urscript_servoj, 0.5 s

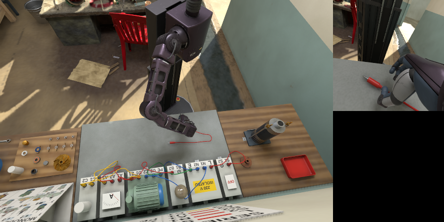R joints 42 54 -86 89 -78 74 91, 261 -231 32, -32 -19 -93, -51 86 0, 21, tips 14 16 91, 14 63 91, 5 36 62, -8 34 55, -18 33 50. Torso joints 788. Base. Camera 501 -601 1026, -31 33 -89, 68 73 3
servoj([0.7399, 0.9506, -1.5008, 1.5532, -1.3589, 1.2883, 1.5913])
rq_move(189)
set_thumb([0.014, 0.016, 0.091])
set_index([0.014, 0.063, 0.091])
set_middle([0.005, 0.036, 0.062])
set_ring([-0.008, 0.034, 0.055])
set_little([-0.018, 0.033, 0.050])
set_torso([0.788])
set_base([0.000, 0.000, 0.0000])

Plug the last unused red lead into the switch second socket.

servoj([0.6744, 0.9762, -1.4919, 1.5143, -1.3349, 1.2120, 1.5494])
rq_move(213)
set_thumb([0.014, 0.021, 0.091])
set_index([0.014, 0.056, 0.092])
set_middle([0.005, 0.037, 0.062])
